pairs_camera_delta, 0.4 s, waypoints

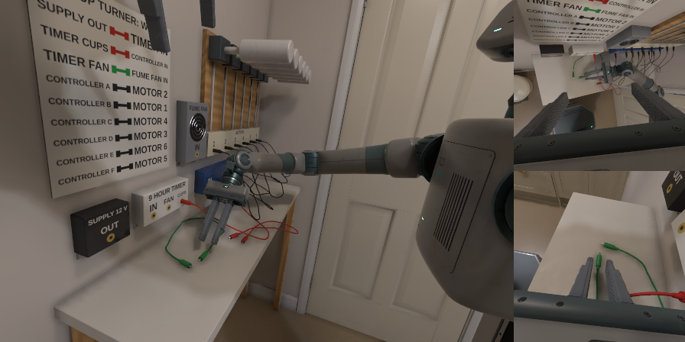R -133 186 648, -28 83 -48, -95 -17 26, 26. L -110 -225 369, -9 69 72, 34 -66 67, 128. Base. Camera 403, 10 -96 -25

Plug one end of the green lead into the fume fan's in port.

R: position x=-9 y=+31 z=-15 | L: position x=-1 y=+0 z=-1 rotation rx=+0.1 ry=+0.0 rz=+0.0 | base forward=+0 left=+0 turn_left=+0.0
